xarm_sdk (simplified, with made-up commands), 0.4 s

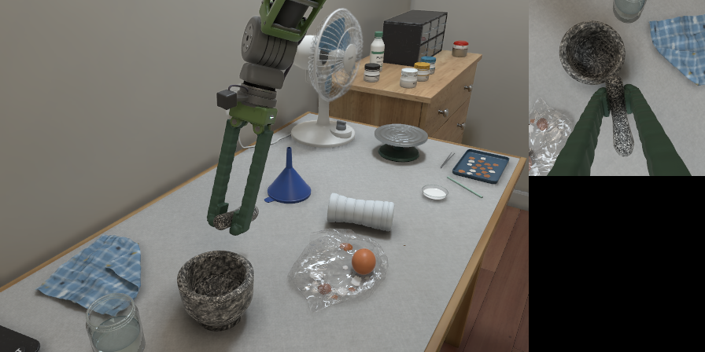R 668 302 132, -11 33 -94, 77 62 13, 23. Camera 11 508 592, 81 -35 -48, -41 -91 -3
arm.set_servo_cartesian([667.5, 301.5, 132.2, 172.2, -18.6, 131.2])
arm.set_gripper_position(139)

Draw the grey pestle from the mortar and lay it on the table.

arm.set_servo_cartesian([678.2, 278.7, 96.5, 175.2, -7.9, 143.7])
arm.set_gripper_position(0)
